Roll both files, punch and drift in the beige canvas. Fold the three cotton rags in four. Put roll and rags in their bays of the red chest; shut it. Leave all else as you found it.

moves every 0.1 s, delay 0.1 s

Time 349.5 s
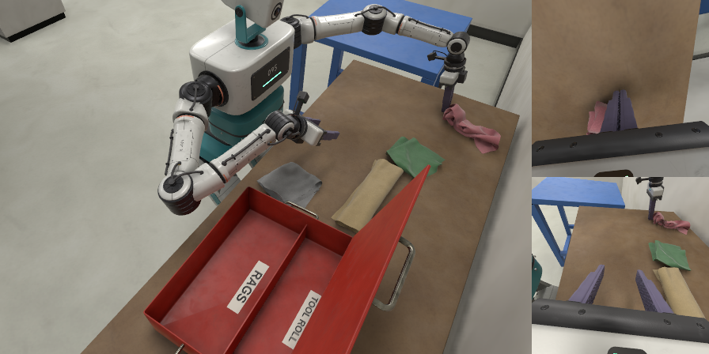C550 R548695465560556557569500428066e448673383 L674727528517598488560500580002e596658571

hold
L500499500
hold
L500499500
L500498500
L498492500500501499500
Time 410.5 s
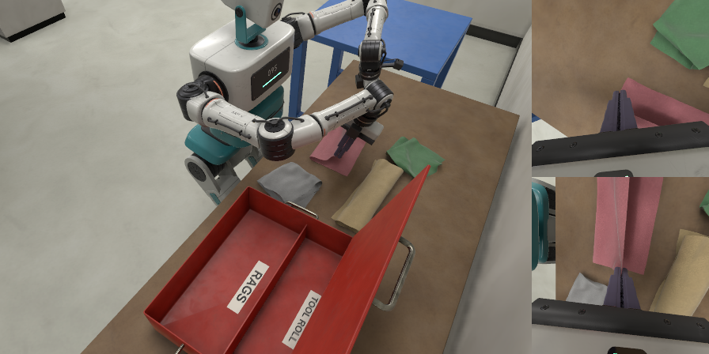C550 R558713453478597514583526451002e506653409 L593712509523596517503517401002e592642571

R510520494501501503500e508508508 L510522495503508499500
R509521494501501503500 L509523496503507499500
R508518495502501503500 L509520497503507499500
R506514496501501502500 L507516498502507500500e501503494
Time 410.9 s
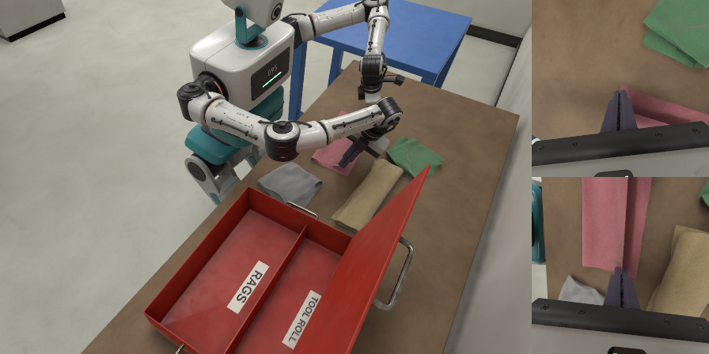C550 R562720451473595516581531451002e510658413 L597720507526595519494521402002e594646567

R503508497500500501500 L504509500502504500500
hold
hold
hold
R500500499500501500510 L500500501500500500510
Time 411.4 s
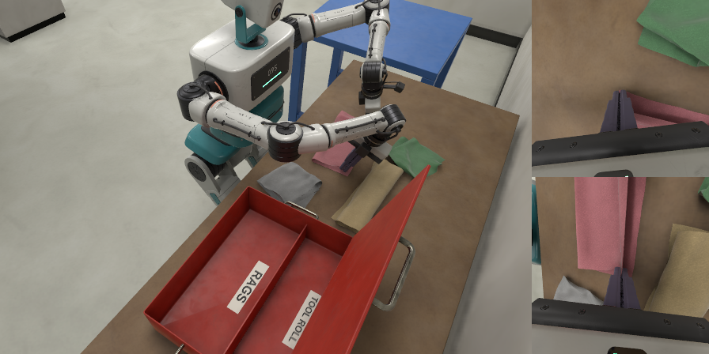C550 R564724450471594517580534451002e512661415 L599725506527594519487523404002e594646565

R500500499500501500509 L500500501500500500509
R500500499500500500500
hold
L499500500
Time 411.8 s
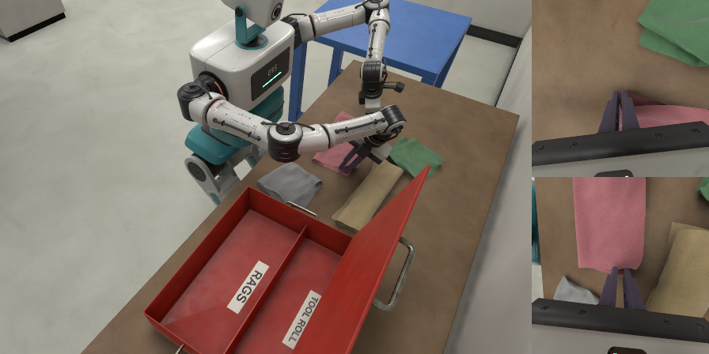C550 R564724449471594517580534450012e512661415 L599725506527594519487523404011e594646565

hold
R500500500500500500511 L500500500500500500511
hold
hold
hold
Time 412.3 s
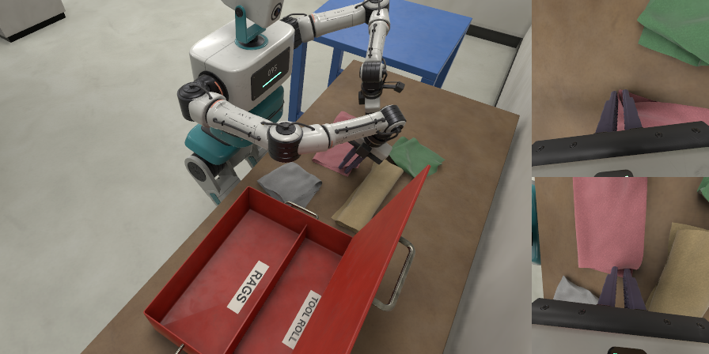C550 R564724449471594517580534450013e512661415 L599725506527594519487523404011e594646565

R501497500500500500504 L499497499500500500504
R503491498 L497491498
R504486497500500500504 L496486497500500500504
R505483497 L495484497
